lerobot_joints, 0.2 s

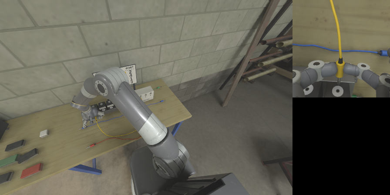R joints -28 47 18 90 -39 49 -47, 555 396 71, 12 1 -99, -7 100 0, 8, tips 0 -18 156, 30 99 175, 0 13 159, -30 99 175. Torso joints 827. Base. Camera 13 130 834, 62 -23 -75, -34 -94 0
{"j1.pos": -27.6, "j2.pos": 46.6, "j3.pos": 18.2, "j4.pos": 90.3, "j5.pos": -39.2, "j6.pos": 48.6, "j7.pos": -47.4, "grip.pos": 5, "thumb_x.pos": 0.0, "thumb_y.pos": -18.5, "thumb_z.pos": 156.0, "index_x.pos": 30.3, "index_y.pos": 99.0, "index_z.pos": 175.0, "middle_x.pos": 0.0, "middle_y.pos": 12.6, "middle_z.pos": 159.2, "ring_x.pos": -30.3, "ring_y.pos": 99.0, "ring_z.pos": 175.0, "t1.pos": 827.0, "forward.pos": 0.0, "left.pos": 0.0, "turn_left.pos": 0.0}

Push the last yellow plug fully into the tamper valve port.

{"j1.pos": -26.7, "j2.pos": 48.0, "j3.pos": 18.6, "j4.pos": 87.6, "j5.pos": -38.9, "j6.pos": 50.7, "j7.pos": -49.7, "grip.pos": 0, "thumb_x.pos": 0.0, "thumb_y.pos": -4.7, "thumb_z.pos": 148.4, "index_x.pos": 30.3, "index_y.pos": 98.9, "index_z.pos": 175.1, "middle_x.pos": 0.0, "middle_y.pos": -11.1, "middle_z.pos": 143.5, "ring_x.pos": -30.3, "ring_y.pos": 98.9, "ring_z.pos": 175.1, "t1.pos": 827.0, "forward.pos": 0.1, "left.pos": 0.0, "turn_left.pos": 0.0}
